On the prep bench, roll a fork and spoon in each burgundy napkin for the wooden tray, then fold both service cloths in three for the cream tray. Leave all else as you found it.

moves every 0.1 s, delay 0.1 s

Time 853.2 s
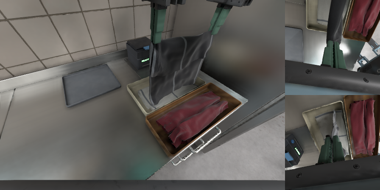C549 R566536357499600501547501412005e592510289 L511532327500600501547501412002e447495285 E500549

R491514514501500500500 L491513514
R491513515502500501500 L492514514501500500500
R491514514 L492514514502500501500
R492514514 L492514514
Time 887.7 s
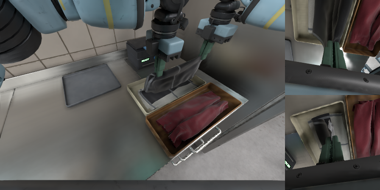C549 R567560354500600500548500412003e602519288 L516560327500600500548500412002e446509294 E500549

hold
hold
hold
hold
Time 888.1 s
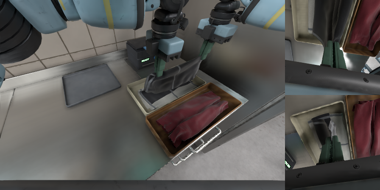C549 R567560354500600500548500412003e602519288 L516560327500600500548500412002e446509294 E500549

hold
R498499504501500501500 L498499503
R496499508 L496498507501500500500
R494499510502500501500 L494498510502499501500
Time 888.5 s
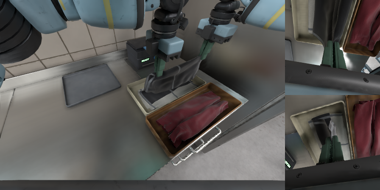C549 R567560355499600500548501412003e602519288 L516560327500600500548500412002e446509294 E500549

R493498511503499501500 L493499511503499502500
R492498512503499501500 L493499512503500502500
R492499514503500502500 L492499513503500502500
R490500515503500502500 L491500514503499502500
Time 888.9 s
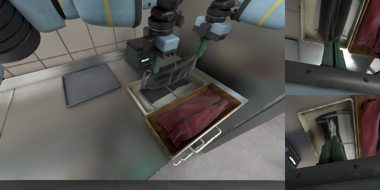C549 R564559360498600504549504413003e598519290 L513559332498600504548505413002e446509294 E500549

R490500516504500502500 L491500516504499502500
R490501517504500502500 L490501517504500502500
R490501517504500502500 L490501517504500502500e499498499
R489502517504500502500 L490502517504500502500e499498499
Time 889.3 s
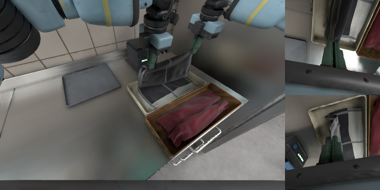C549 R560559367495599509548510413003e592520293 L509559339495599509549510413002e446510294 E500549

R490502516505500502500 L490502516505500502500
R491504515505500502500 L491503515505500502500
R491505514505500503500 L491504514504500503500
R492506513504500503500 L492505512504500503500
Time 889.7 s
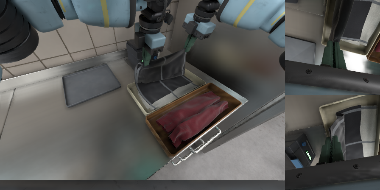C549 R555560374492598515548517414003e586522295 L505560346492598516548518414002e445509294 E500549

R493506512503500502500 L494505511504500502500
R494506510503500501500 L494505510503500501500
R495506508503500501500 L494505509502500501500
R496505507502500501500 L496505507502500501500
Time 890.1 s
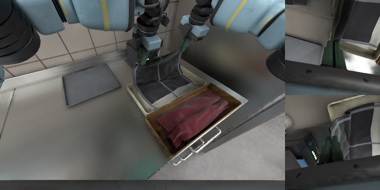C549 R552563379489597520548523415003e582524297 L502562351489597520548523415002e445511294 E500549

R497504506502500501500 L497504505
R498503503
hold
L500500500
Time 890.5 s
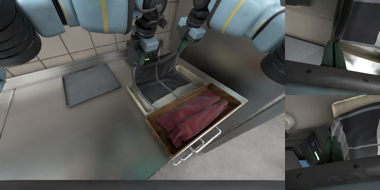C549 R551565382488597523547526416003e581526297 L500564353488597523547526416002e445511295 E500549

hold
hold
hold
hold
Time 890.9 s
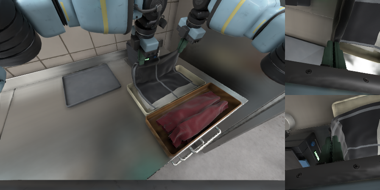C549 R551565382488597523547526416003e581526297 L500564353488597523547526416002e445512295 E500549

hold
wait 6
R501502499 L501502499
R501504498 L502504498501500501500
R502506497500500501500 L503505497
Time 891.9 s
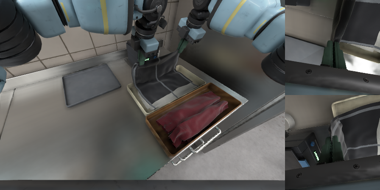C549 R551566381488597523548526416003e582526297 L500565353488597523547526416002e445512295 E500549

R503506496501500501500 L503505495
R504505494502500501500 L503506494501500501500
R504505493e518499494 L503505494502500501500
R505505492501500502500 L505505492502500501500
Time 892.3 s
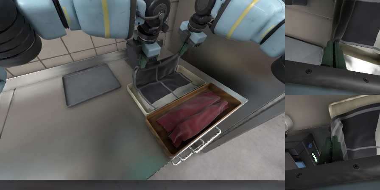C549 R552568379487596525547528416003e588527296 L501567351486596524547528416002e445512295 E500549

R505505491502500502500 L505505491502500501500
R506506490503500502500 L506506490502500501500
R506504490 L507504489503500501500
R507505489502500501500 L507504489503500502500
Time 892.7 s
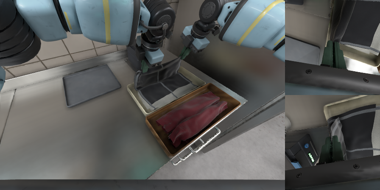C549 R555571375484595528546532417003e597529293 L504570347485595528546531417002e445511295 E500549

R506505489503500502500 L507505489502500502500
R507506489503500502500 L507506489502500502500
R507506489503500502500 L507506489503500502500
R506507489503500502500 L507507489503500502500
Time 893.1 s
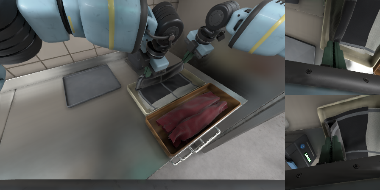C549 R557574371483593531546536418003e606530289 L506573343483594531546535418002e446510294 E500549

R506507490503500502500e517502490 L507508489503500501500
R506509491503500502500e516502489 L507509490504500501500
R506508491503500502500 L506509490504500502500
R505508491503500502500 L505509491503500502500
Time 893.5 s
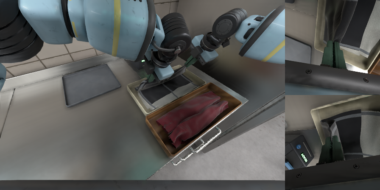C549 R560576366480591536544541420003e614531283 L509575338481591536545541420002e449509293 E500549

R505510492503500502500 L505510492503500502500e509498498
R504511494503500502500 L505511492503500502500e510497497
R504510494503500502500 L505510493503500502500e509501499
R504511494502500501500 L503511494e506503500
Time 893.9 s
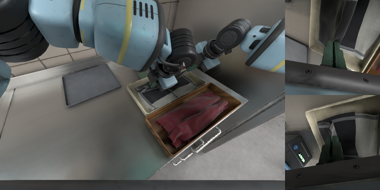C549 R562580363478589540543546422003e620534279 L512580334478589540543546422002e453508292 E500549

R503510495502500501500 L503511494502500501500e506503500
R502510496 L503510495e506503500
R502509496501500501500 L503510495501500501500
R502509496 L503510496
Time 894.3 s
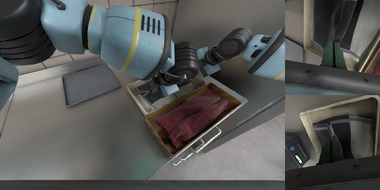C549 R563585360476587543542549424003e623536276 L513585331476587543543549424002e455510292 E500549

R502508497501500500500 L503509497501500500500
R502508498 L502508497
R501507498 L501507497
R501504499
